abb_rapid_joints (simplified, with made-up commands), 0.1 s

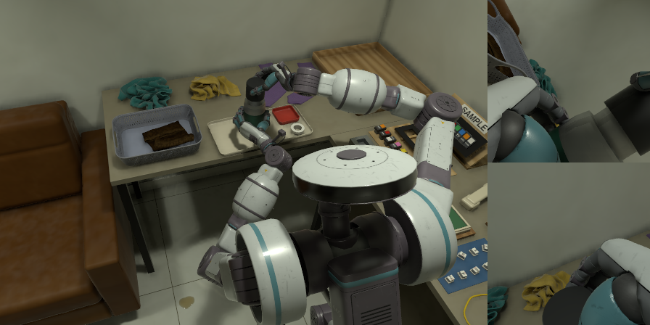R joints 130 45 -83 112 48 -60 122, 848 -21 1048, 34 69 -64, 90 -45 0, 65, tips 21 23 153, 30 107 155, 5 109 154. L joints 65 9 -41 110 -47 -70 143, 845 -19 920, 92 -40 0, -40 -92 -2, 79, tips 25 -10 154, 31 -109 155, 6 -109 154. Torso joints 275. Base. Camera -271 370 1890, 65 -20 -73, -28 -96 2
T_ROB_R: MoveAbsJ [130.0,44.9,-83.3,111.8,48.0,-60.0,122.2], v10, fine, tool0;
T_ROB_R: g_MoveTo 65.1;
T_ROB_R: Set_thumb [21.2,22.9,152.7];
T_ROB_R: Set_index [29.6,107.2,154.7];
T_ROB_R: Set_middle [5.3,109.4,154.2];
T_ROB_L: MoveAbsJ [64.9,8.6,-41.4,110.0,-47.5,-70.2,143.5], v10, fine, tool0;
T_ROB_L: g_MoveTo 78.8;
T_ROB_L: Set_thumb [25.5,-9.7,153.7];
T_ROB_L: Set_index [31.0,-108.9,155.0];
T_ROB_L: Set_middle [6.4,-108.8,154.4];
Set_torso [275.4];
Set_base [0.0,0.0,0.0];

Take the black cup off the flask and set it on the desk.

T_ROB_R: MoveAbsJ [131.9,44.4,-82.4,110.6,51.0,-60.9,120.4], v150, fine, tool0;
T_ROB_R: g_MoveTo 50.5;
T_ROB_R: Set_thumb [25.8,67.1,138.0];
T_ROB_R: Set_index [29.0,74.2,149.9];
T_ROB_R: Set_middle [5.7,89.4,151.2];
T_ROB_L: MoveAbsJ [64.6,8.6,-41.3,109.7,-47.0,-70.2,143.8], v60, fine, tool0;
T_ROB_L: g_MoveTo 64.0;
T_ROB_L: Set_thumb [25.6,-60.0,142.7];
T_ROB_L: Set_index [29.3,-76.3,151.4];
T_ROB_L: Set_middle [5.8,-90.0,151.5];
Set_base [0.1,0.2,0.0];
